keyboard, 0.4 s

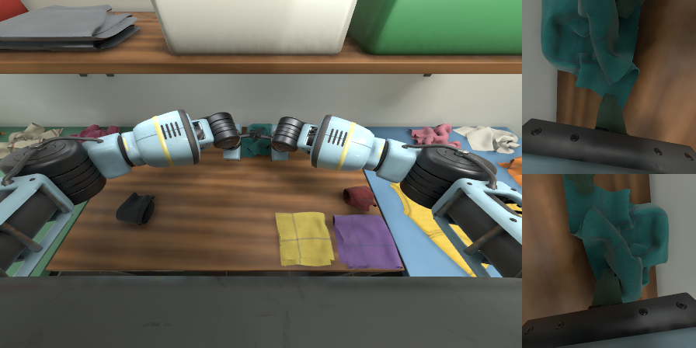R 44 474 458, -12 82 56, -4 -57 82, 0. L -82 475 452, 7 86 51, -4 51 -86, 0. Base. Head 0 54. Camera 1271, 0 81 58, 100 0 0

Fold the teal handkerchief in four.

R> a10 s18 L> a32 s15
